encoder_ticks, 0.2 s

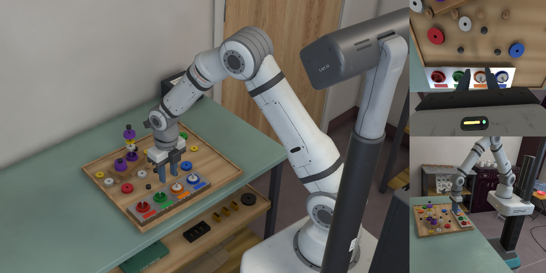R joints -19 36 108 0 36 9, 547 165 68, 0 0 -100, 17 -99 0, 33. Torso joints 500. Base. Camera -476 750 1161, 64 -45 -63, -57 -82 0
1835,2463,3276,2046,2454,2152,33,500,0,0,2048

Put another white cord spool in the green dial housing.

1833,2512,3170,2046,2510,2063,33,500,0,0,2048
